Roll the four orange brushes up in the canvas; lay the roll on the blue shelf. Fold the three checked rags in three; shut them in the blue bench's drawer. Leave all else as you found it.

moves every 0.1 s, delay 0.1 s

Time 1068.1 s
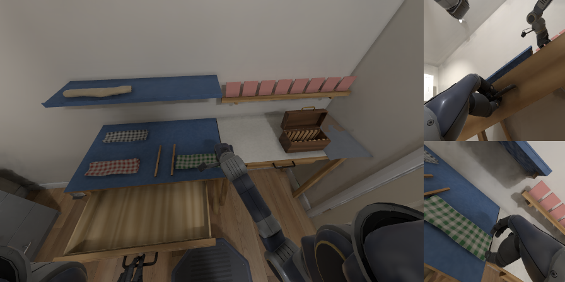C549 R507640349497597526487474596041t515519624i523574626m506574625r490540566l478539560e552633253 L429677256491526596503597474000t516457623i525449625m504454622r490457556l478458551e447618194 E494549

L501500497498500500500t499509500i500489501m500489501r500501502l500501501
L501500494495500500500t499519501i499488499m500486501r500502505l500502504
L501499491494500499500t499515501i499489499m501483502r500501504l500501503
L501498489494500499500i499493500m501488502r500503504l501501505
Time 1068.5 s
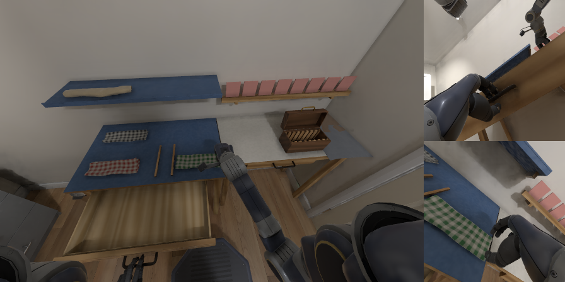C549 R507640349497597526487474596041t515519624i523574626m506574625r490540566l478539560e552633253 L429677253491532594503595468019t515472624i524436625m505439623r490458560l478460554e449614190 E494549

L502496488493500499500t500502501m501493502r500502504
L502485489492500499500i500498500m501497501l501501504
L503472492493500500500i500499500r500500502l500500502
L503466497494500500500r500500502l500500502
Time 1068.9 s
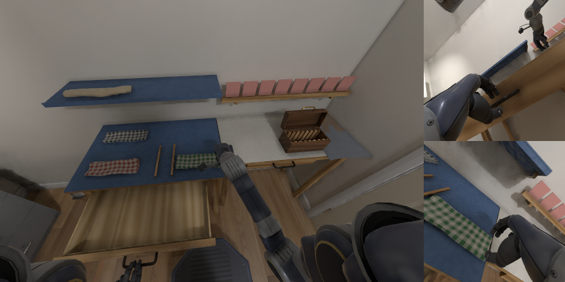C549 R507640349497597526487474596041t515519624i523574626m506574625r490540566l478539560e552633253 L430671249491543590504590458027t515474625i524432625m506432625r490460564l479461559e453603179 E494549

L502465503494500499500l500500501
L502466512494500499500t500501500r500499501
L502470520494500499500
L501479527494500500500
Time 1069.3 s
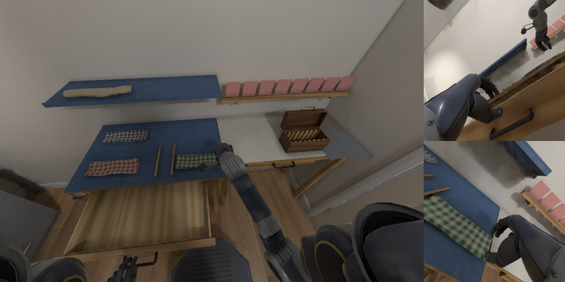C549 R507640349497597526487474596041t515519624i523574626m506574625r490540566l478539560e552633253 L431658252492551586505586449028t515474625i524432625m506432625r490460566l479461560e456590172 E494549

L500487531494500500500
L500492534494500499500
L499494536494499499500
L499495536494499500500
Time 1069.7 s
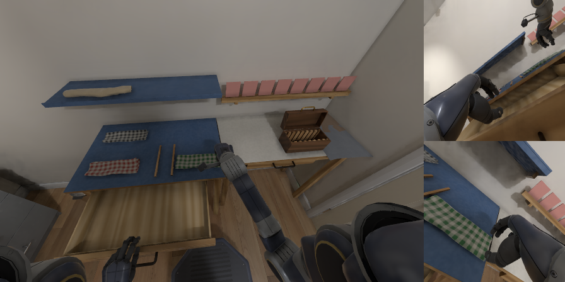C549 R507640349497597526487474596041t515519624i523574626m506574625r490540566l478539560e552633253 L431653266493559580506580441028t515475625i524432625m506432625r490460566l479461560e457585170 E494549

L499495536493500500500
L500495536492501499500
L500495536490500499500
L500495537490500499500
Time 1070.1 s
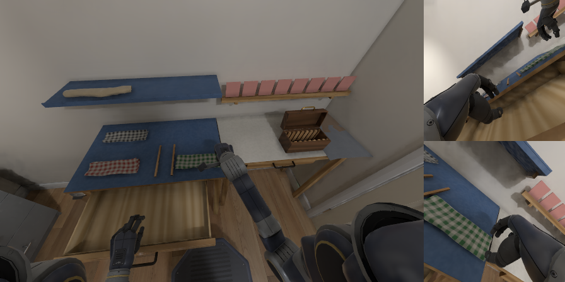C549 R507640349497597526487474596041t515519624i523574626m506574625r490540566l478539560e552633253 L431652283493569572507573432028t515475625i524432625m506432625r490460566l479461560e455589171 E494549

L501495537490500499500
L503494536489500499500
L506494535488500499500
L510494534487499499500
